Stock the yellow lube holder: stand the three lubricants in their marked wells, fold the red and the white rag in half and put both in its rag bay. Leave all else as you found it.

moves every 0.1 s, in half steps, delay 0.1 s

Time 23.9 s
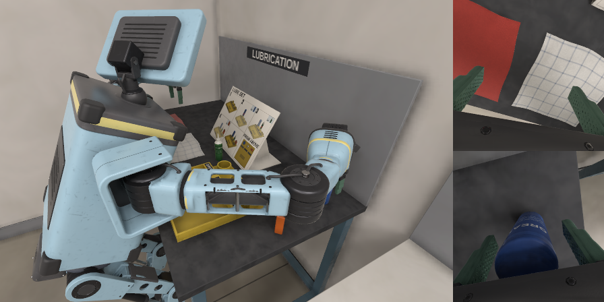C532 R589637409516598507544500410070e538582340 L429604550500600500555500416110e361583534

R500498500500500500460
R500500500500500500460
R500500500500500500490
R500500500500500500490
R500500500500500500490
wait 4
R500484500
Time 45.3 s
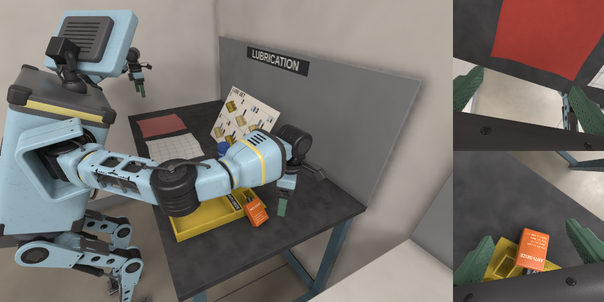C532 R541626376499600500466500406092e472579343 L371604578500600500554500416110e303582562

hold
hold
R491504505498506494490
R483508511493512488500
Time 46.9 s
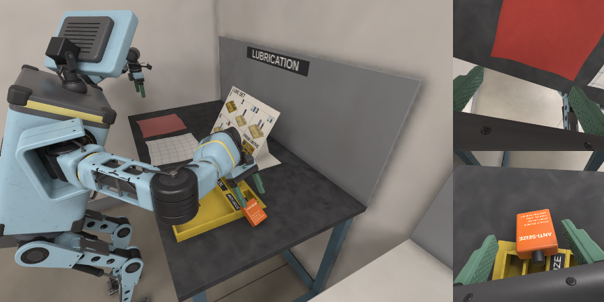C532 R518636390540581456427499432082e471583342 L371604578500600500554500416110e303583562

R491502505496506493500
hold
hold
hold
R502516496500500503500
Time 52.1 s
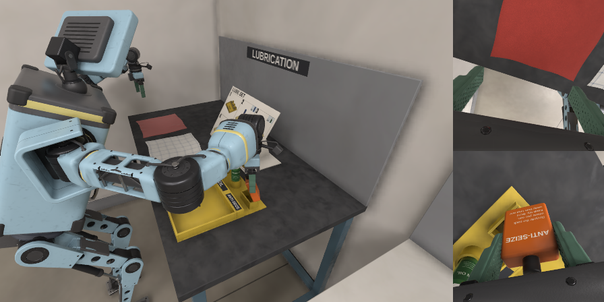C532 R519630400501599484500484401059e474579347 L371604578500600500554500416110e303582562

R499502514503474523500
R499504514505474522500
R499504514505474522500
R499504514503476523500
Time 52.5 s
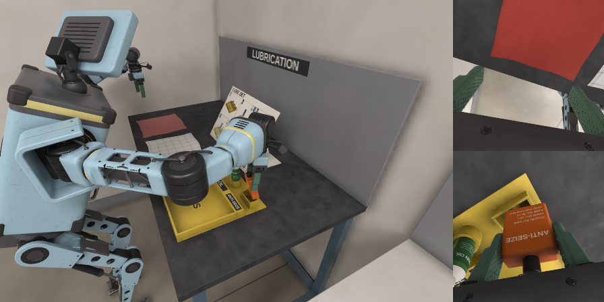C532 R519630403486598487522490403059e476580354 L371604578500600500554500416110e303582562

R499504514503476523500
R499506511504476520500
R498506507501482514500
R499504506502488509500
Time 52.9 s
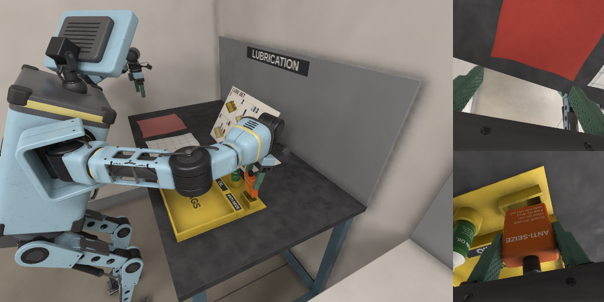C532 R519632406473595486540498408059e478581361 L371604578500600500554500416110e303582562

R500500503501494504500
hold
hold
R498502501
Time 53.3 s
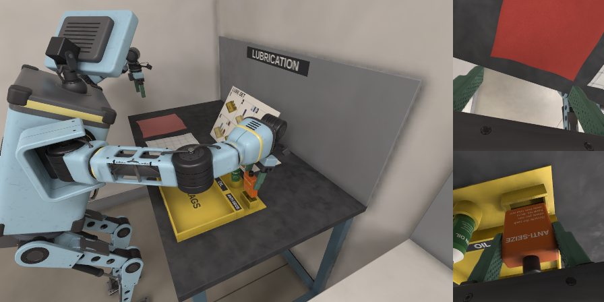C532 R518632407470594485544500410059e478581363 L371604578500600500554500416110e303582562

R497506500
R496508498501500502500
R496510498
R499510498
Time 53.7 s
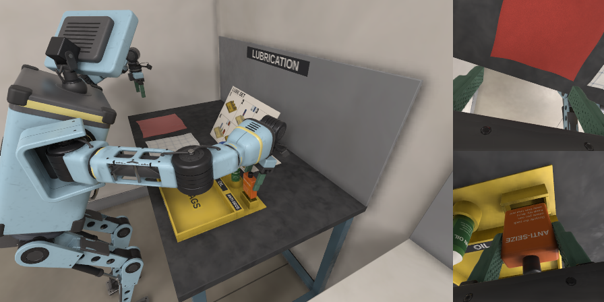C532 R518633406470594486544500410059e478582362 L371604578500600500554500416110e303582562

R499510498
R500510500
R500510500
R500510500
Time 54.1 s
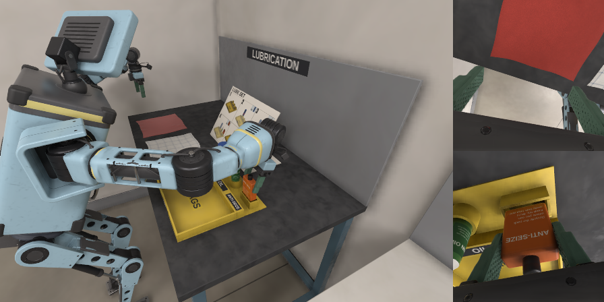C532 R518636406470594486543500410059e478583362 L371604578500600500554500416110e303582562

R500510500
R500510500
R500510500
R500510500
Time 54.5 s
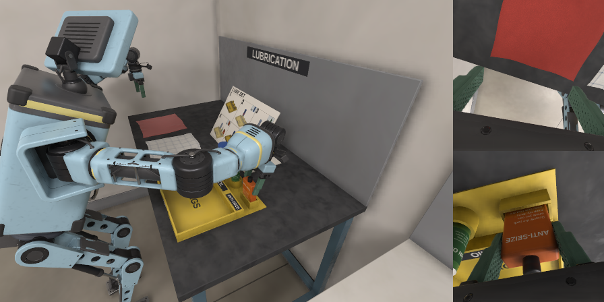C532 R518639406470594486544500410059e478584362 L371604578500600500554500416110e303582562

R500510500
R500510500
R500510500
R500510500
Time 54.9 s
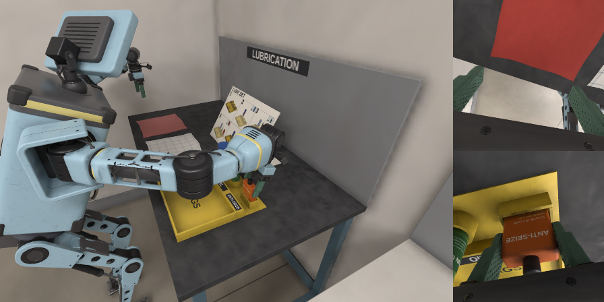C532 R518641406470594486544500410059e478585362 L371604578500600500554500416110e303582562

R500510500
R500512500
R500508500
hold
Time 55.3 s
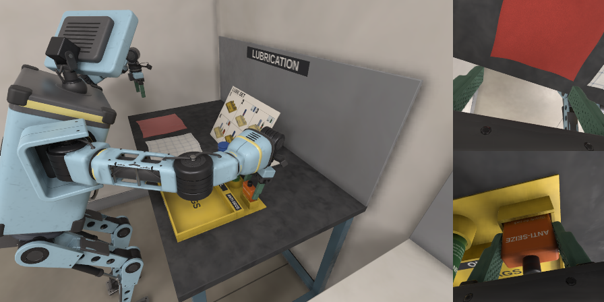C532 R518643406470594486544500410059e478586362 L371604578500600500554500416110e303582562

hold
R500500500500498500524
hold
hold
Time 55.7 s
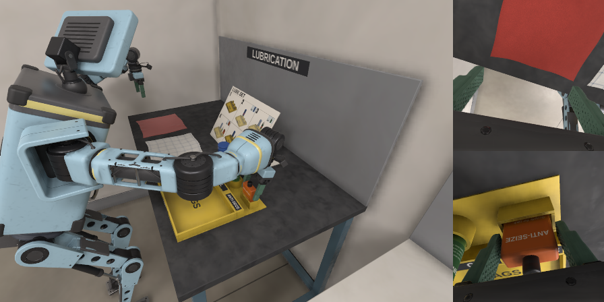C532 R518643406470594486544500410082e478586362 L371604578500600500554500416110e303582562

hold
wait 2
R501478502502502493500 L510504497500508500460
R503452503507502486500 L522510492500516500460
R501426504507500484500e493462467 L532514489500524500460
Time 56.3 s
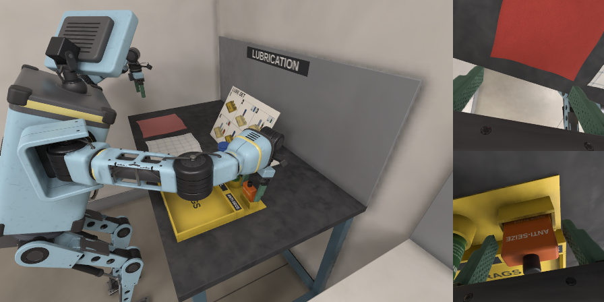C532 R518640407473596487544500410083e477584359 L373605577500600500551500414102e305583562

R496410511507500484500e494456474 L541516487500532500462
R486408524507502484500 L545520486500536500500
R477418535507506484500 L547520485500536500500e538504508
R475442539506518485500 L547520485500536500500e534498506
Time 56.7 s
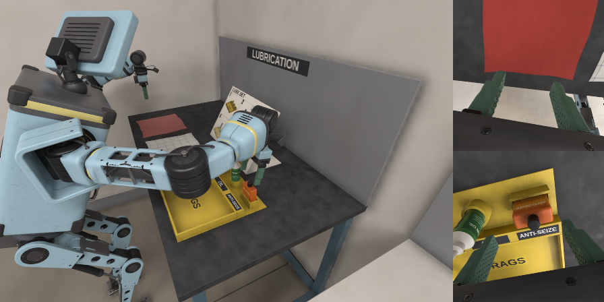C532 R516621410486599493543499410083e476576354 L381609574500600500529500404057e313585564

R475462539506530485500 L547520485500536500500e536500506
R473478540506534485500 L547520485500536500500e538506505
R470484543506536485500 L548520483500536500500e539506504
R467486548505536491500 L548518486499536498500e537496504
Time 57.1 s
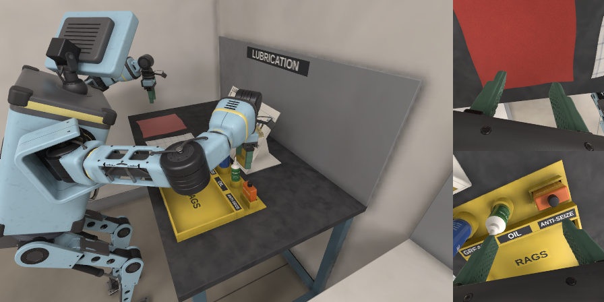C532 R510613419498600498522499402083e475573354 L392613571500600500501500400057e321586565

R460494551503538497500 L547522485499536498500e535498502
R456498554500538500500 L547520485500536500500
R456498557500538500500 L547520485500536500500
R458504556501538502500 L545522486500536500500
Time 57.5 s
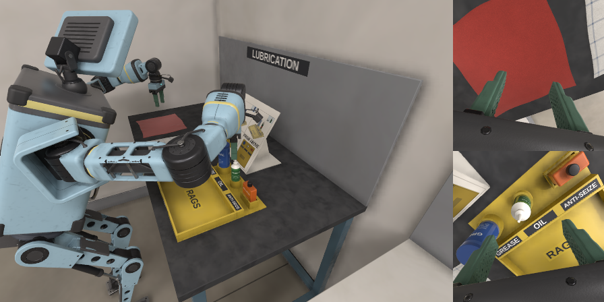C532 R501612431501600500493500400083e477572361 L402618567499600500473500404057e330586565

R456500554501538502500 L545520486502536499500
R455500555501536502500 L547520485500536500500
R455500558500536500500 L547520485500536500500
R456500557500538500500 L547520485499536498500
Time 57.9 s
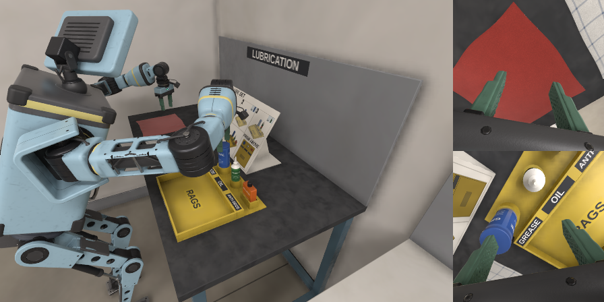C532 R492612443500600500465500406083e478571370 L413622564499600500448499415057e340588564

R455500555500538500500e501490546 L547520485499536498500
R455500555501536502500e497486547 L547520485500536500500
R453500557501536502500 L548520483502536499500
R456500554500536500500 L547520485502534499500
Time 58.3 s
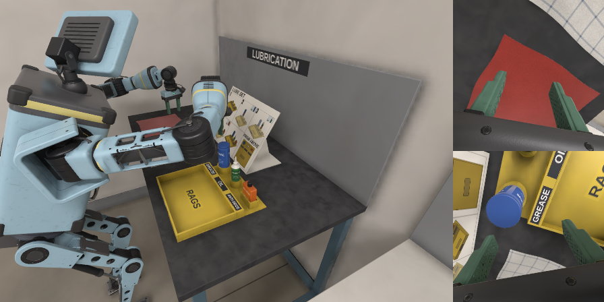C532 R482612456500600500440500420083e478568381 L423627560499600500426499433057e350590562

R456500557500536500500 L547520485500536500500e541500487
R456500557500538500500 L548520486500536500500e543498486
R455500555502538499500 L548520486499536498500
R456502554503536500500 L546520483499536498500
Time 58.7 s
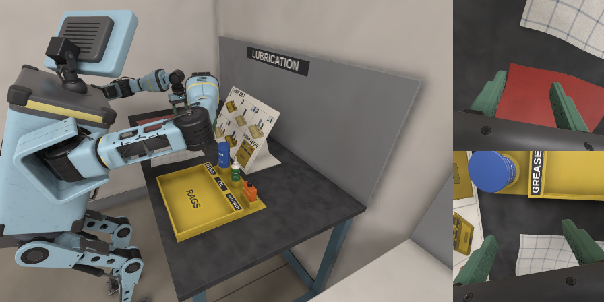C532 R472612468500600499420500440083e476567394 L434631557500600500411500455057e359591559

R456502554501536502500 L546520483500536500500
R460506551500536500500 L545520486502534499500
R461510547500536500500 L541518487502532499500
R466516544500538500500 L532514489500526500500
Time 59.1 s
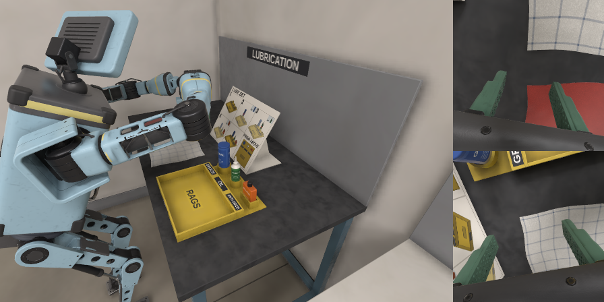C532 R463613480500600499407500464083e472566405 L444635553500600500402500481057e368592554

R469524538500536500500 L522510492500518500500
R469536538500530500500 L510504497
R469550538503522500500 L504500499
R474570532503512500500
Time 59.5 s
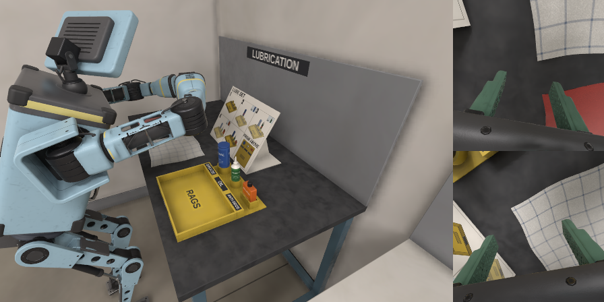C532 R456620489500600499401500489083e469570414 L448637552500600500400500492057e371592552

R482582522500504500500 L500500500
R490572513
R497550505
R498524501
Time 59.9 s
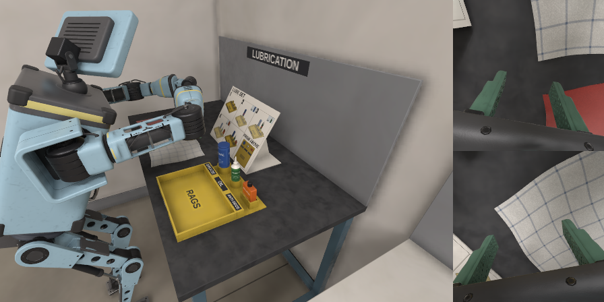C532 R453635493500600499400500493083e468577418 L448637552500600500400500491057e371592552

hold
R500500500
hold
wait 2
B501502504
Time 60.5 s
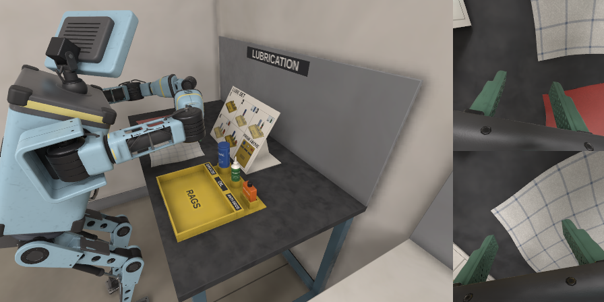C532 R453637493500600500400500492083e468578418 L448637552500600500400500491057e371592553

B502507514
B504514528
B506522542
B508528552
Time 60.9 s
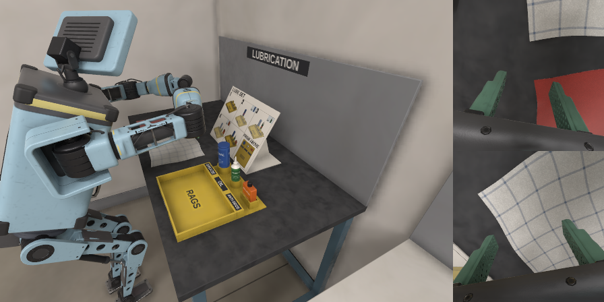C532 R445637507500600500401500485083e466578433 L436637565500600500401500484057e359592560

B509531560
B509532562
B509531560
B508529556
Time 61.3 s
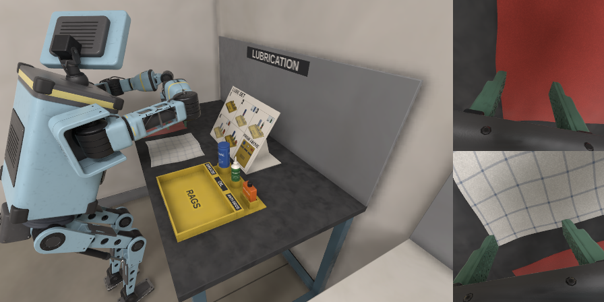C532 R423637537500600500406500467083e456578469 L402637593500600500406500466057e328592573

B506524547
B505518535
R502500496 B503511521
hold
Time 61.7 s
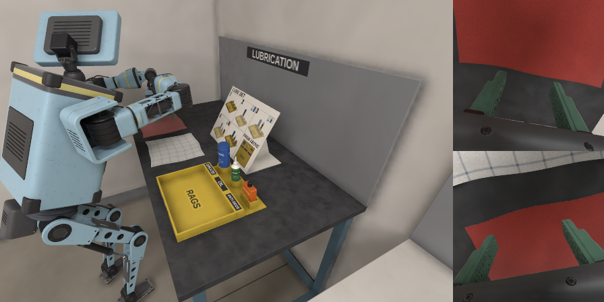C532 R406637553500600499410500457083e449578487 L380637606500600500410500456057e310592578

hold
hold
hold
hold
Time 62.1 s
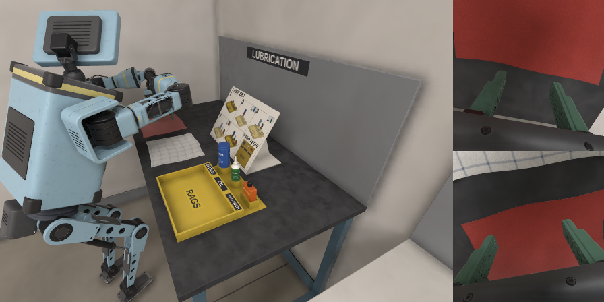C532 R406637553500600500410500456083e448578489 L380637606500600500411500455057e308592578

hold
hold
R497516503500500500472 L502516493
R492536506500498500500 L503534485
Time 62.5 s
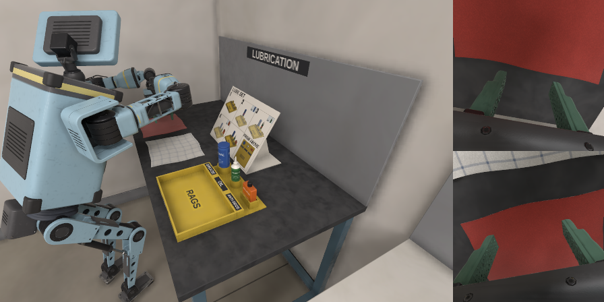C532 R406639553500600500410500456079e447579489 L380638605500600500411500455057e308593578

R491552508 L503550482
R494558508 L504558483
R497552505 L503552487
R498540501 L501538494
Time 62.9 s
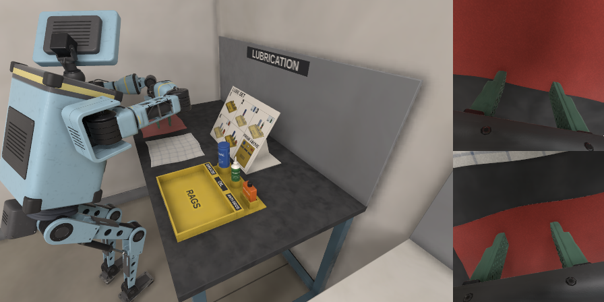C532 R404650555500600499410500455055e445585491 L380650602500600500411500455057e307599577

R497528500 L500528497
R500522500 L500522500
R501512502 L500512500
hold
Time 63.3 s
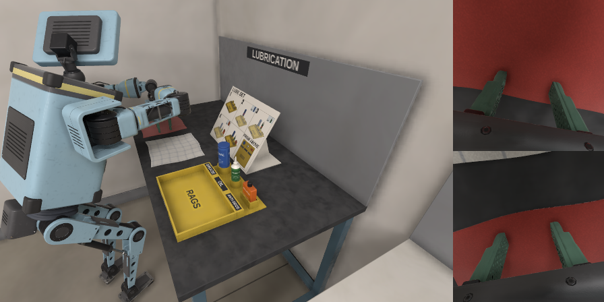C532 R404655555500600500411500455055e445588491 L380654602500600500411500455056e307601577

hold
R500502500
R500506500 L498508501
R500510500 L498510501
R498516501500498500500
R500518500
R500518500500500500500
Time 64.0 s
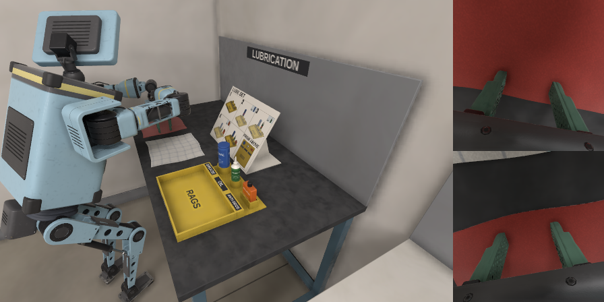C532 R404655555500600500411500455055e445588491 L380654602500600501411501455056e307601577

hold
R500516500
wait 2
R500516500500500500490 L500510500498500501490
R500516500500500500490 L500510500498500501490
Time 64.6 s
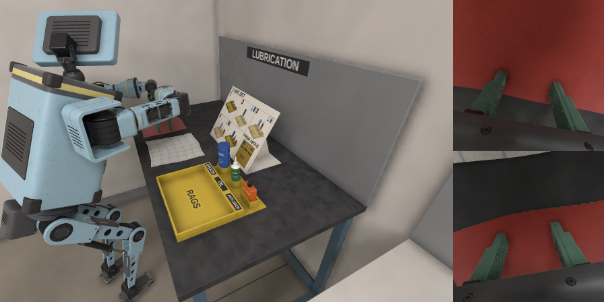C532 R404655555500600500411500455055e445588491 L381654602501600501411501455048e307601577

R500514500500500500490 L498510501498500501490
R500514500500500500490 L498510501498500501490
R501514502500500500490 L498510501498500501490
R501514502500500500490 L497510500498500501490
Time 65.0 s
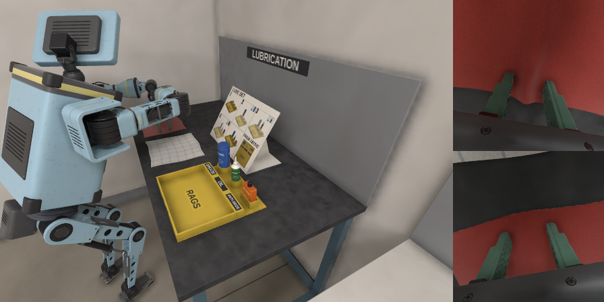C532 R404655555500600500411500455038e445588491 L381654602501600500411501455030e307601577

R500514500500500500490 L497512500498500501490
R500514500500500500490 L498510501498500501490
R502514499500500500490 L498510501498500501490
R503514500500500500490 L498512501498500501490
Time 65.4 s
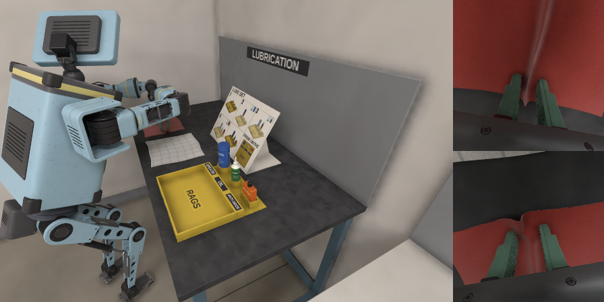C532 R404655555500600500411500455021e445588491 L381654601501600500411501455013e307601577

R503514500500500500490 L498512501498500501494
R502514499500500500490 L498510501498500501495
R502514499497500500493
R502514499497500500494 L496510501
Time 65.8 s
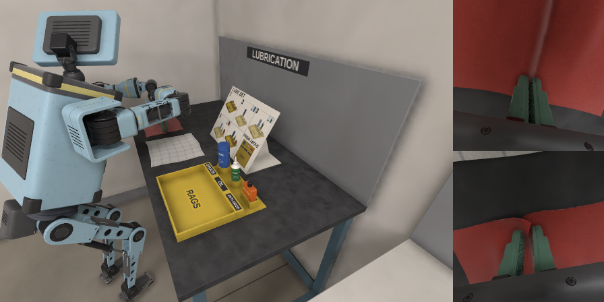C532 R404655555500600500411500455005e445588491 L381654602501600500411501455003e308601577

hold
hold
hold
R497514497500500500490 L496512501
hold
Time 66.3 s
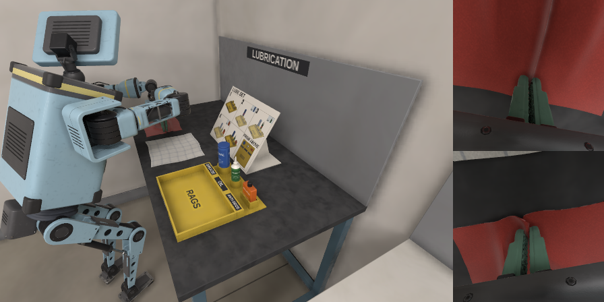C532 R404655555501600501411501455002e445588491 L381654602501600500411501455004e307601577

L496512501500498503500
hold
L496510501
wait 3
L496512501
hold
hold
L496510501
hold
hold
L496512501
hold
hold
L496510501
hold
hold
L496512501
hold
hold
L496510501
hold
hold
L496512501
hold
hold
L496510501
hold
hold
L496512501
hold
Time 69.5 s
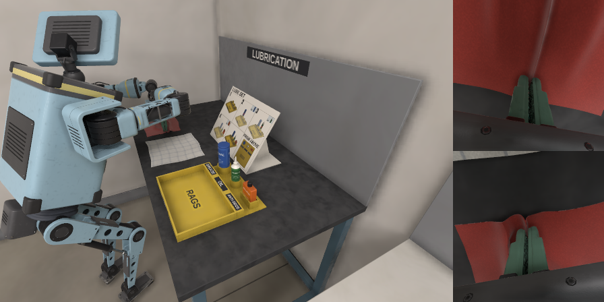C532 R404655555501600501411501455002e445588491 L381654602501600501411501455003e308601577

hold
R497494497497500503500 L497490500
R499474498 L497470500
R500458500 L498456501
R500458500 L499458498498500501495
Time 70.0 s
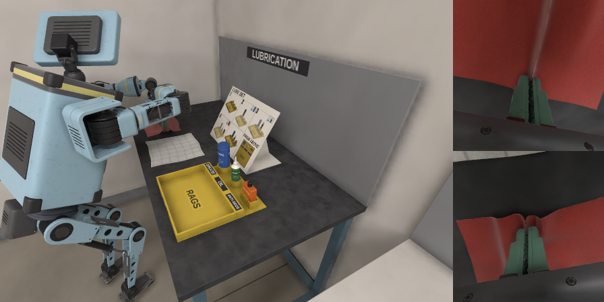C532 R404650555499600500411500455002e445585491 L381648602500600500411500455003e307599577

R500476500497500500500 L499476498
hold
L501500502
hold
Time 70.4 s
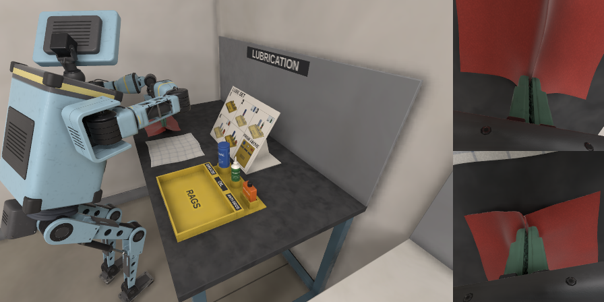C532 R404647555499600499411499455002e445584491 L381645601499600499411499455003e308597578

hold
hold
hold
R514486489500496500500 L504488486502496499500
R531468477500490500500 L513470469502488499500
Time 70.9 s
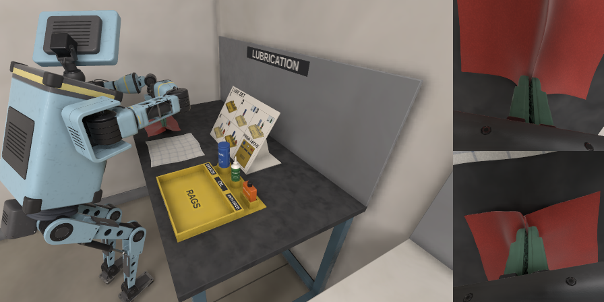C532 R404647555500600499411499454002e446583490 L381645601499600499411499454003e308597578

R549448468500482500500 L522448451500482500500
R558438460500478500500 L526438440500478500500
R564432455500476500500 L528432433500476500500e520460502
R564432455500476500500 L530430429500476500500e524444501
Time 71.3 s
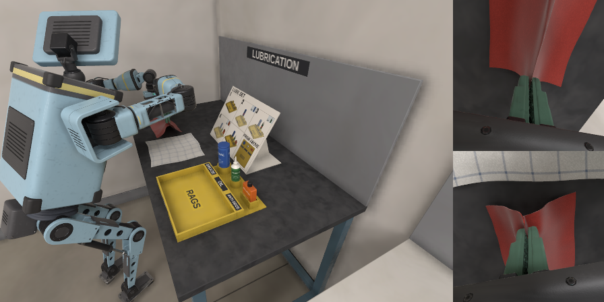C532 R415635548500600500418500442002e457576480 L385633590500600500418500442003e311592578

R565430457500476500500 L531428428500476500500e527436498
R564430458499474498500 L531430428500476500500e529432494
R562432459499474498500 L531432428500474500500e531434490
R556436461500478500500 L531436433500476500500e533436486
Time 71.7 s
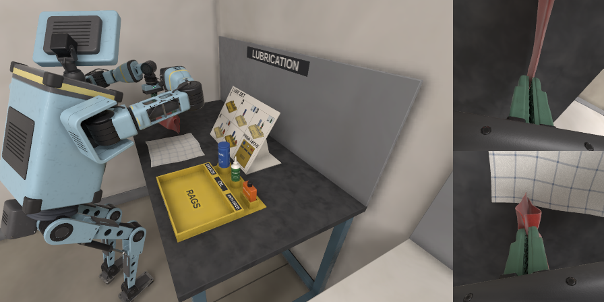C532 R429619538500600500431500428002e465569468 L392617574501600501431501428003e317577577

R543454470500484500500 L523452450498482501500e530446486
R529468481499488498500 L516466466498488501500e520466489
R515484493 L507484484e511484494
L502494496
